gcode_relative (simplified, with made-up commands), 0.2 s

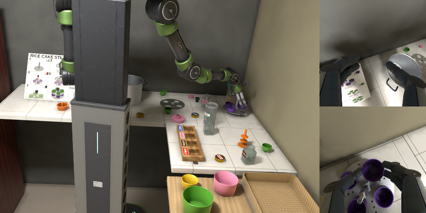R 498 -754 985, -10 -51 -85, -99 15 2, 41, tips 0 -29 145, 12 29 146, -12 29 146. L 486 219 1247, 73 -21 -65, -27 -96 0, 60, tips 0 39 145, 12 -38 147, -12 -38 146. Base. Camera -1318 -378 1708, 91 8 -41, 13 -99 8

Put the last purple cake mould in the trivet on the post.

T1 G91 G1 X-0.4 Y-0.8 Z-10.2 A0.0 B0.0 C0.0 S26.8
T2 G91 G1 X0.3 Y-0.2 Z-0.1 A0.0 B0.0 C0.0 S60.1
